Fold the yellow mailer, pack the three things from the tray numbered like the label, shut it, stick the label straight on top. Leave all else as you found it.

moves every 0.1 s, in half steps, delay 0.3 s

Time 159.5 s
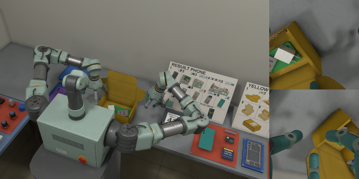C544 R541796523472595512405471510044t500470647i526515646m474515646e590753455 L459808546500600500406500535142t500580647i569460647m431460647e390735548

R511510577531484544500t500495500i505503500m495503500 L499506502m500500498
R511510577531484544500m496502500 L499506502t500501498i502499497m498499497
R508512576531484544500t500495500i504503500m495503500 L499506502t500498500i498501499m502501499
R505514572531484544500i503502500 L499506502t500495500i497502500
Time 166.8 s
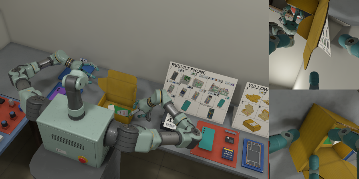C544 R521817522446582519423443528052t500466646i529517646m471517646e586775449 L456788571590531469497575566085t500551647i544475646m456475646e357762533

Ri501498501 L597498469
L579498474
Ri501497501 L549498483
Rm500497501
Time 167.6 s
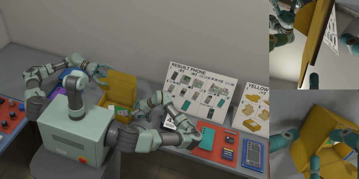C544 R521818522445581520423442527053t500466646i529519646m471518646e585776448 L479787566591526467502575566091t500554647i546473646m454473646e373768539

L499496497503500499500t500499500i499501500m501501500
Ri502495501 L500494496511502496500t500496500i495503500m506503500
L500490491521506492500i497502500m503502500
Rm500496501 L499490488529508489500t500495500i494504500m506503500
Ri502495501 L499490488532510488500t500488499i486508498m514508498
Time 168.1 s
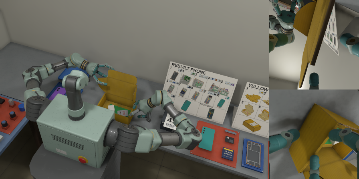C544 R521818522445581520423442527052t500466646i529518646m471518646e585776448 L479787566591526467502575566090t500553647i546473646m454474646e373768539

L497490488534510489500t500499500i498501500m502501500
Ri502495501 L499490488534510489500t500492499i491505499m509505499
L497490488534510489500t500500501i502499501m498499501
L497490488532510488500t500497501i499501501m500500501
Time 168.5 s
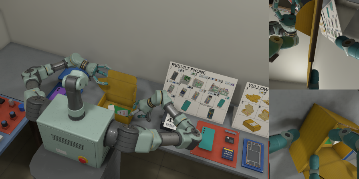C544 R521818522445581520423442527052t500466646i529518647m471517647e585776449 L479786565591526467510563577068t500544646i536479646m465479646e372769539

Rm499496500 L497490488532510488500t500498500i498501500m502501500
L499488488533508486500t500496500i498501500m502501500
L499490488534508487500t500497499i496502499m504502499
Ri502495501 L499490488534510489500t500492498i491505498m509505498
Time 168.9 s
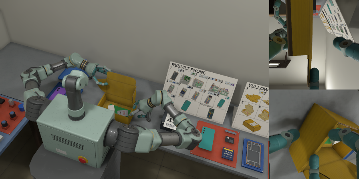C544 R521818522445581520423442527052t500466646i529517647m471517647e585776448 L479784563591526467517548586066t500542647i535480646m465480646e371769538

L497490488534510489500t500485496i482510494m518510494
Rm499497500 L497490488534510489500t500485496i482510494m518510494
Ri503495500 L498490486540506485500t500491498i489506497m511505497
L497492488549502484500t500509503i511495504m488491505
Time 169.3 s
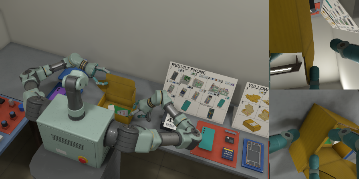C544 R521818522445581520423442527052t500466646i529517647m471517647e585776449 L478783562591526467525529592055t500537646i530482646m469483646e369770537

Ri503494500 L495492487556500481500t500511504i515494505m483487507
Rm498497500 L495492482561498481500i515495504m483486506
Rm498497500 L495494482564500480500i510499502m489489503
L495496482565500481500i503504500m500496500
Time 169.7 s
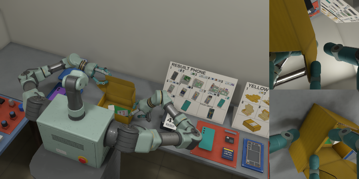C544 R521818522445581520423442527052t500466646i529517646m471517647e585776449 L478782560592526471530502595039t500529645i523483645m477490644e368771536

L497500483565500483500t500496499i494509498m510502497
L497504483566500484500t500492498i488514496m516506495
L497508483567498488500t500486496i480519492m523509492
L498512484568494491500t500486495i480518491m522508492
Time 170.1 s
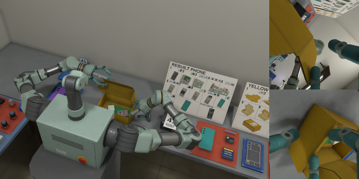C544 R520818522445581520423442527052t500466646i529517646m470517646e585776449 L477781557595525480528465589058t500534646i532475647m467484648e362773532

Ri504495501 L498514486567490493500t500488496i483515492m518506493e473500481
L499518487566490494500t500495500i494508498m508500499
L500520489565490496500t500501502i500504501m501495503
L503524493562490499500t500508506i511496506m489488508
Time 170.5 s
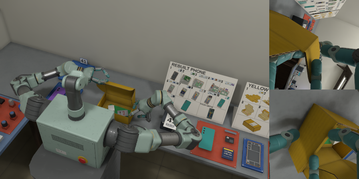C544 R520818522445581520423442527052t500466646i529517646m470517646e585776449 L477782554597524491524433570017t500518642i514488642m487497640e358775529

Rm499498501 L503526497551492499500i510497506m488489508
L502528501537496501500t500502503i508499505m492489507
L502528505524498500500t500498500i502503501m502493503
Ri505495502 L501528507517500501500t500498500i503502501m498495503
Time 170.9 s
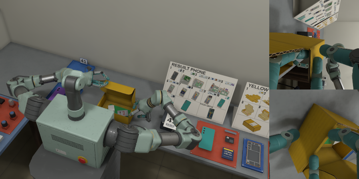C544 R520818522445581520423442527052t500466646i529517646m470517646e585776449 L477785553597523504519413546014t500518644i511490642m489499641e354775526

L502522505511500500500i504501501m498493502
L501512503504500502500t500503500i507498501m495489502
L500498500488500501500i508498501m496487502
L499488497473500501500t500503500i508497501m497487502
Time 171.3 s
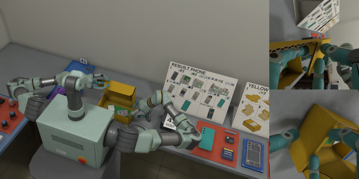C544 R520818522445581520423442527052t500466646i529517646m471517647e585776449 L477788554597521510517406529021t500520647i514490645m482500645e353776525

L498480495462502501500t500504500i508497501m496486501
L498476495458502501500t500504500i508497501m497486501
Ri505494501 L498476495456502500500t500504500i507497500m498485500
L499476497453500501500t500504500i506497500m498488500
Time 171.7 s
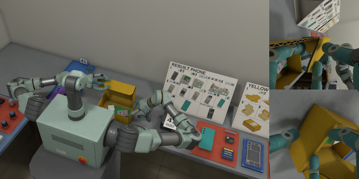C544 R521818522445581520423442527052t500466646i529517647m471517647e585776449 L477788554597521509517408534033t500523647i522488647m476491647e354776525

L499482502449498501500i504497500
Rm498498500 L501488507441496504500t500503500i501499500m499494500
L502492510437496505500i498500499m500495499
L501492512434496506500t500503500m498499500
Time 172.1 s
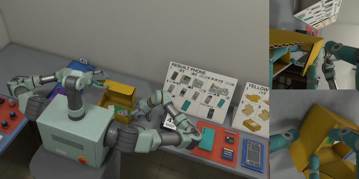C544 R521818522445581520423442527052t500466646i529517647m471517647e585776449 L476785554597523502518419556049t500529647i530484647m473478647e354775526

Ri505494500 L501494512433496503500m499502500
L501492513435494504500t500503500i501499500m498503500
L501494513434494506500m499503500
Rm497498501 L498492514434494506500t500503500i502499500m499501499
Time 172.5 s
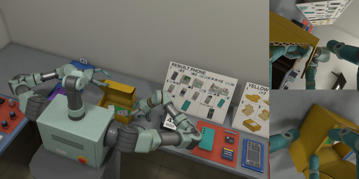C544 R521818522445581520424442527052t500466646i529517647m471517646e585776449 L477783555597525496518446582053t500532647i529484646m471475647e356773528

L491494516438496505500m500504500
L477494518446496502500t500502500i502499500m499503500
L445496526464498502500m499503500
Ri505494501 L413498533482498501500t500502500m499501500
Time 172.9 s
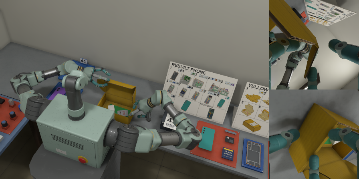C544 R520818522445581520423442527052t500466646i530517646m471517646e585776449 L477783558596525489516482597056t500535647i530483646m469478646e358773530

L400502543493498501500i501499500
L408510549491498505500t500502500i502499500m499499500
L442522557476494514500
L474532563462492522500t500501500i502499500m498499500
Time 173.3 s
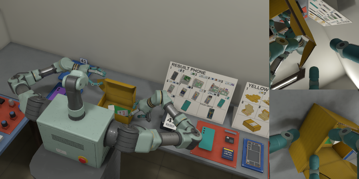C544 R521818522445581520423442527052t500466646i530517646m471517646e585776449 L469782561596523485515502599057t500537647i532482646m468481646e356772529

L502540569449488530500t500501500
L515546570444486532500t500502500m498499500
Ri505495502 L521548571443486534500i501499500
L522548563443486534500t500502500i502499500m498499500
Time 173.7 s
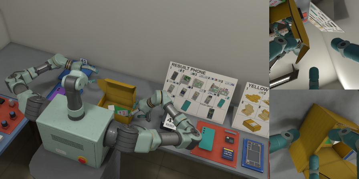C544 R520818522445581520423442527052t500466646i529517646m471517646e585776449 L457787572595529485511517598061t500539647i534481646m467481646e353769528

Rm496498502 L530544542443486534500
L537540516443486534500i502499500
L547536488443486534500t500501500
Rm496499501 L550532472447488531500
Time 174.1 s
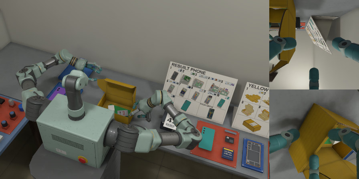C544 R520818522445581520423442527052t500466646i529517647m471517647e585776449 L460795583589540480497550587065t500541647i535480646m465480646e365766536

Ri506495501 L536520472463490523500
R497512497 L519510482m499500500
hold
L499498497500500500500
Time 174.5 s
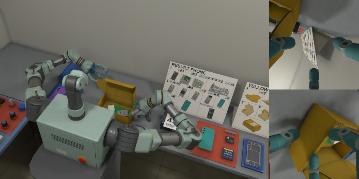C544 R521817522445581520423442527052t500466646i529517647m471517647e585776449 L468802582583549472479573566067t500542647i536479646m464479646e377764542

Ri506494500
Rm495498500
L498498495
L494498475
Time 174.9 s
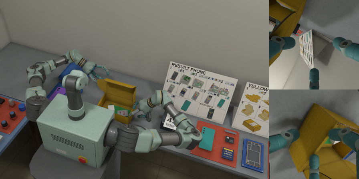C544 R521817522445581520423442527052t500466646i529517647m471517647e585776449 L469803581581550471476575562067t500542647i536479646m464479646e378764542

L488498453
Ri505494501 L490498434
L502498426
L521496428
Rm501500500 L541498437i501498501
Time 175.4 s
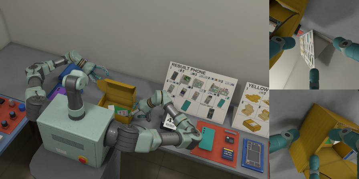C544 R521818522445581520423442527052t500466646i530517646m471517646e585776449 L468803578581550471476575562067t500542647i536480646m464479646e375764541

Rm503502500 L555498455
L568498471
Ri504492501 L569498492i501498500
Ri504491501 L567498508
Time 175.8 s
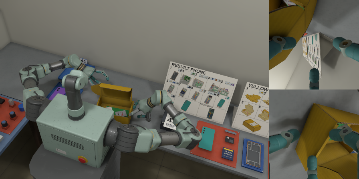C544 R520818522445581519423442528054t500466646i530518646m467515647e585776449 L470803567581550471476575562067t500542647i536480646m464479646e369765538

L552498525i502498500
Rm501500500 L541498536
Ri503490501 L531496543i501500500
L525496542i500501500
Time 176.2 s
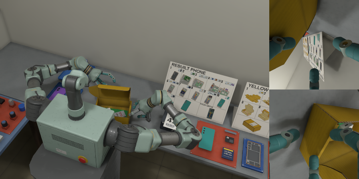C544 R520818522445581519424442528054t500466646i531519647m470517647e585776449 L481803564581550471476575562067t500542647i536479647m464479646e376767541

Ri503489501 L517496530i499501500
Ri503489500
hold
hold
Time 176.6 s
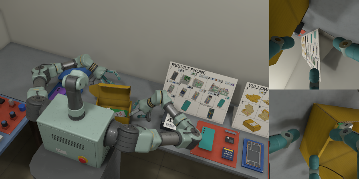C544 R520818522445581519424442528053t500466646i530519647m470517647e585776449 L488803571581550471476575562068t500542647i537478647m464479646e385766543

Ri503488500
hold
Ri503488499
hold
Ri502487499
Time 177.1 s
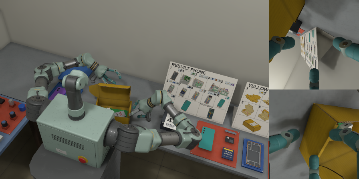C544 R520818522445581519424442528053t500466646i530518647m470517647e585776449 L489803573581550471476575562068t500542647i536479647m464479646e388766544

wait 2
L496498494
Ri502487499 L481498474
L462498452
Ri502486499 L443498442
Ri501486499 L429498448
L417498474
Ri501486499 L414498497
